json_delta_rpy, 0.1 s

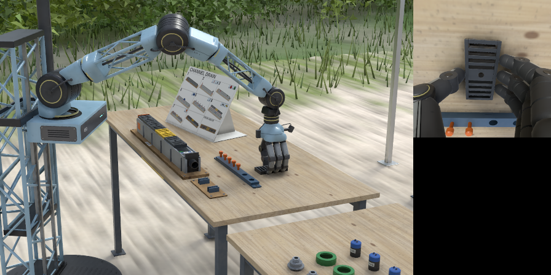R 865 128 24, 2 -2 -100, 52 -85 3, 55, tips 0 -42 176, 30 37 178, 0 36 178, -30 36 179. Base. Camera 989 -2410 925, -14 94 -30, 99 15 0

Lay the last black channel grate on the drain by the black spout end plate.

{"arm": {"grip": 0.25, "thumb": {"thumb_x": 0.0, "thumb_y": -1.2, "thumb_z": -0.4}, "ring": {"ring_x": 0.0, "ring_y": 1.5, "ring_z": -0.4}}}
